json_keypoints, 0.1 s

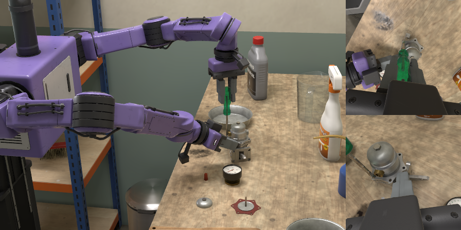R 614 71 64, 63 56 -53, 67 -74 1, 0. L 591 127 189, 1 -1 -100, 88 48 0, 23. Camera 789 -1416 878, -21 88 -43, 98 21 -4
{"right": {"points": [537.9, 3.3, 127.8, 607.0, 78.5, 64.0, 620.4, 63.6, 64.1]}, "left": {"points": [589.6, 128.5, 309.0, 609.6, 137.2, 189.0, 572.2, 116.8, 188.9]}}

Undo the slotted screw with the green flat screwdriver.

{"right": {"points": [539.2, 4.3, 121.5, 607.4, 78.9, 56.0, 620.8, 63.9, 56.1]}, "left": {"points": [594.2, 126.2, 306.3, 599.6, 134.6, 186.3, 589.2, 117.6, 186.3]}}
